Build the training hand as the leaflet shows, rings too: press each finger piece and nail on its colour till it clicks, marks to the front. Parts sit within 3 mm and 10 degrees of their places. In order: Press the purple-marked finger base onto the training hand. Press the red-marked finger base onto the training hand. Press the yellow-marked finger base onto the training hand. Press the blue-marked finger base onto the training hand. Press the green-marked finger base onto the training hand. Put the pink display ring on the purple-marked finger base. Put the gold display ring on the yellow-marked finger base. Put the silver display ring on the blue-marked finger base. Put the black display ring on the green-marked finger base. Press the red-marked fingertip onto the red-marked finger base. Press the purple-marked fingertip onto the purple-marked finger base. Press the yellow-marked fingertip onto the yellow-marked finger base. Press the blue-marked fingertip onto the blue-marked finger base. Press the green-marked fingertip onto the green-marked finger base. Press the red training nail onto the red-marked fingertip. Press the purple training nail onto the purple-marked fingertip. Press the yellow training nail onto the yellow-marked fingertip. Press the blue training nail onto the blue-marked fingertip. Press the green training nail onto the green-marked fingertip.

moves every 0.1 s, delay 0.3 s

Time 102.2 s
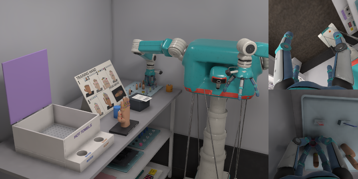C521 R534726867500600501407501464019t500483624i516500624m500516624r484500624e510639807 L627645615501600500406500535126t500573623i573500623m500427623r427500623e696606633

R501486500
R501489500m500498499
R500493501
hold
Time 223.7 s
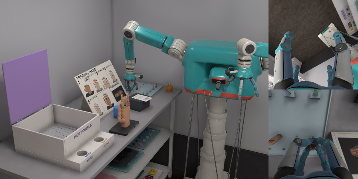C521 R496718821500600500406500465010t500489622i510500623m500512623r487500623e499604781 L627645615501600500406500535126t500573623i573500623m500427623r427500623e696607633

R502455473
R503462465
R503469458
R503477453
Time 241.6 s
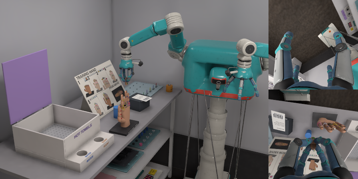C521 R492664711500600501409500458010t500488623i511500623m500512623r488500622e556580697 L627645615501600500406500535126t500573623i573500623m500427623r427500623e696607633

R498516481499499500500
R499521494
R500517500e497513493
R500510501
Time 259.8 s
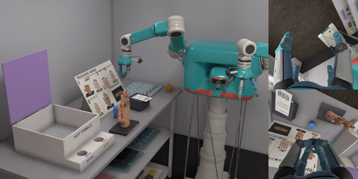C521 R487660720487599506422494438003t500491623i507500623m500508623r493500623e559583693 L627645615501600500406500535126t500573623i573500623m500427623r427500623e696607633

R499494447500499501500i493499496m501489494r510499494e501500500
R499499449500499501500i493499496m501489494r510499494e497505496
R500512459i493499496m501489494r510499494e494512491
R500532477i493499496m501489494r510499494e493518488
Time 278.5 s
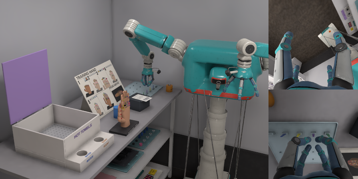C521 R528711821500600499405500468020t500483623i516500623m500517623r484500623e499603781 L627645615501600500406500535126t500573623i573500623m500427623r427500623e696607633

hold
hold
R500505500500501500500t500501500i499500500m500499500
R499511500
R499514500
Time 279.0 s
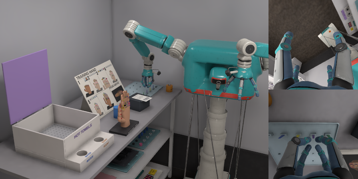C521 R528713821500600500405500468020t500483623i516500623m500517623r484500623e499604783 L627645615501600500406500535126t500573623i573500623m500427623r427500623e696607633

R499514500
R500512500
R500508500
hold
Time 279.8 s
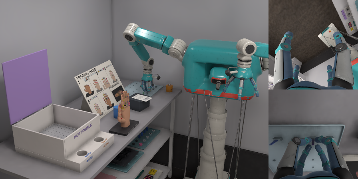C521 R527721821500600500405500469018t500484623i515500623m500516623r484500623e499610786 L627645615501600500406500535126t500573623i573500623m500427623r427500623e696607633

Rt500504500i495500500m500496500r505500500
hold
Rt500505500i494500500m500496500r505500500
Rt500505500i494500500m500495500r506500500
Rt500504500i494500500m500495500r506500500
Rt500505500i494500499m500495500r506500499
Rt500505500i494500499m500495500r506500499
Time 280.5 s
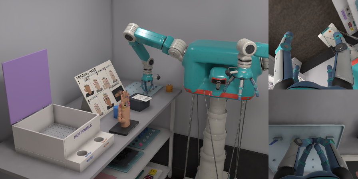C521 R527721821500600500405500469010t500489623i511500624m500512623r488500623e499610786 L627645615501600500406500535126t500573623i573500623m500427623r427500623e696607633

Rt500504500i498500499m500494500r501500499
Rt500503498i493500496m500495497r506500497
Rt500506495i488500493m500490493r511500493
R500496501t500507495i487500493m500490493r513500493
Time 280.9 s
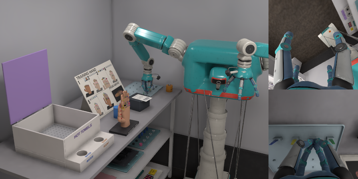C521 R527721821500600500405500469003t500492624i508500625m500509624r492500624e499610786 L627645615501600500406500535126t500573623i573500623m500427623r427500623e696607633

R500489501
R501479501r511500494
R501470500
R496462498
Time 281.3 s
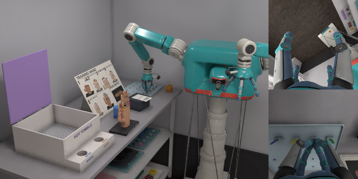C521 R527719821500600499405500469001t500493623i507500624m500508623r493500623e499609786 L627645615501600500406500535126t500573623i573500623m500427623r427500623e696607633

R488457494
R477458488
R468463482
R463468479500500499500
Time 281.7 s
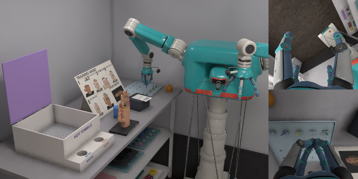C521 R526706820500600500405500469001t500493623i507500624m500508623r493500623e499601780 L627645615501600500406500535126t500573623i573500623m500427623r427500623e696607633

R462470480
R467474483
R473479485
R479484489e506493484
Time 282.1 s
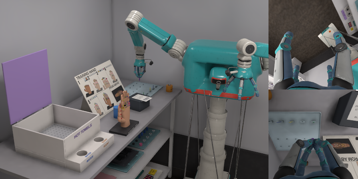C521 R513692813500600500405500469001t500493623i507500624m500508623r493500623e503586763 L627645615501600500406500535126t500573623i573500623m500427623r427500623e696607633

R486489493
R492493496
hold
hold
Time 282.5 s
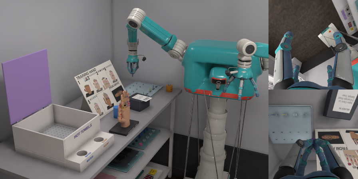C521 R500682806500600500405500469001t500493623i506500624m500508623r493500623e506582751 L627645615501600500406500535126t500573623i573500623m500427623r427500623e696607633

hold
hold
B501500501
B505500509
B511500522
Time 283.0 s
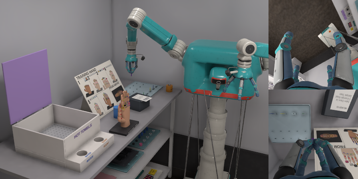C521 R499681805500600500405500469001t500493623i506500624m500508623r493500623e507581750 L627645615501600500406500535126t500573623i573500623m500427623r427500623e696607633

R499499498 B513501530
L501500498 B510501525
hold
R501499505 L500497505
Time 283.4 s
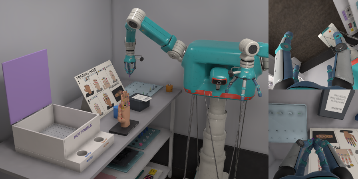C521 R495681797500600500406500465001t500493623i506500624m500508623r493500623e506581744 L631645612501600500405500531126t500573623i573500623m500427623r427500623e698607632

Ri489499494m499490494r510499495
Ri489499494m499490494r510499495
R500499498i489499494m499490494r510499495
Ri489499493m499490494r510499494 L500499500
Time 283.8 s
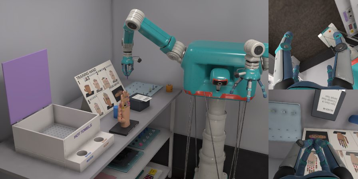C521 R493681791500600500407500462001t500493623i506500624m500508623r493500623e505581736 L634645611500600500404500528126t500573623i573500623m500427623r427500623e702607633

Ri489499493m499490494r510499494
Ri489499493m499490494r510499494
Ri489499494m499490494r510499494
Ri489499494m499490494r510499494
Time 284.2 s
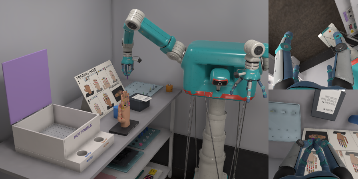C521 R493681790500600500407500462001t500493623i506500624m500508623r493500623e505581736 L634645610501600501404500528126t500573623i573500623m500427623r427500623e702607633

Ri489499494m499490494r510499494e502497503 B500500500
Ri489499494m499490494r510499494e506491509
Ri489499494m499490494r510499495e508487514
R500498500i489499494m499490494r510498495e509487515
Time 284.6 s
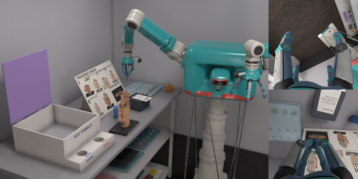C521 R493681790500600500407500462001t500493623i507500623m500508623r493500623e505581736 L634645610501600501404500528126t500573623i573500623m500427623r427500623e702607633

Ri489498494m499490494r510498495e510488516
Ri489498494m499490494r510498494e510489516 L501499501
Ri489498494m499490494r510498494e509489516
R500498496i489498494m499490494r510498494e509490510
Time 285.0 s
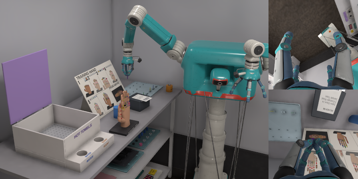C521 R493681790500600500407500462001t500493623i507500623m500508623r493500623e508576741 L634645610501600501404500528126t500573623i573500623m500427623r427500623e702607633

R501495487i489498494m499490494r510498494e510491497
R502491476501500501500i489498494m499490494r510498494
R502488467501500502500i489498495m499490495r510498495
R502487461i489498494m499490494r510498495
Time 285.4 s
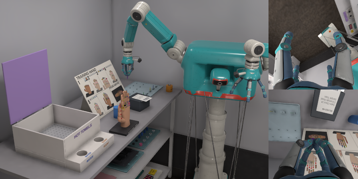C521 R493681789500600500407500462001t500493623i507500623m500508623r493500623e512572747 L634645610501600500404500528126t500573623i573500623m500427623r427500623e702607633

R503485455501501502500i489498494m499490495r510498495
R503484452501501503500i489498494m499490495r510498495
R503484451501500503500i489498494m499490494r510498494e532492460
R503484451501500503500i489498494m499490494r510498494e535495460
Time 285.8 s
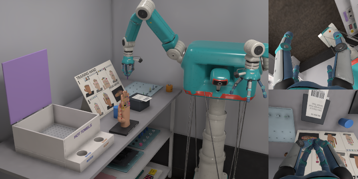C521 R493676774498600501407498462002t500493623i506500624m500508623r493500623e519567737 L634645610501600500404500528126t500573623i573500623m500427623r427500623e702607633

R503483451500500503500i489498494m499490494r510498494
R503483451500500503500i489498494m499490495r510498495
R503484451501501503500i489498494m499490495r510498495
R503484451501501503500i489498494m499490495r510498495e543512464
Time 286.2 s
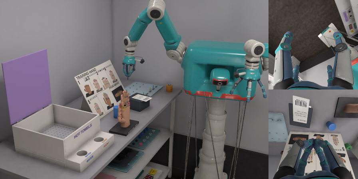C521 R494670752492600504407494463002t500493623i506500624m500508623r493500623e533563718 L634645610501600500404500528126t500573623i573500623m500427623r427500623e702607633

R503484451501500503500i489498494m499490494r510498494e543513471
R503484451i489498494m499490494r510498494e541515474
R503483451500500502500i489498494m499490494r510498494e538518478
R503489454500500502500i489498494m499490494r510498494e530514485
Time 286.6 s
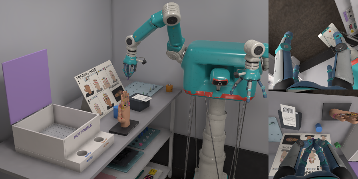C521 R495663730488599506407491464002t500493623i506500624m500508623r493500623e552567700 L634645610501600500404500528126t500573623i573500623m500427623r427500623e702607633

R503500459500500502500i489498494m499490494r510498495e517506494
R501512469500500502500i489498494m499490494r510498495e505502498
R500520485i489498494m499490495r510498495e494503497
R500522496i489498494m499490494r510498494
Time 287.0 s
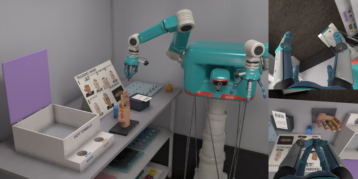C521 R497658709484598507408488463002t500493623i506500624m500508623r493500623e569575691 L634645610501600501404500528126t500573623i573500623m500427623r427500623e702607633

R500517500i489498494m499490494r510498494
R501510501i489498494m499490494r510498494e495507494
R501503502i489498494m499490495r510498495e499505496
Ri489498494m499490495r510498495e499502499
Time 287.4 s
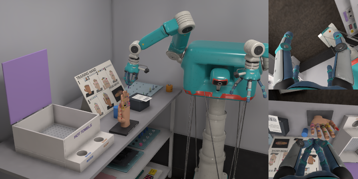C521 R497667702483598508408487463002t500493623i506500624m500508623r493500623e568576689 L634645610501600501404500528126t500573623i573500623m500427623r427500623e702607633

Ri489498494m499490495r510498495
Ri490498494m499490494r510498494
R500499501i490498494m499490494r510498494
Ri490498494m499490494r510498494
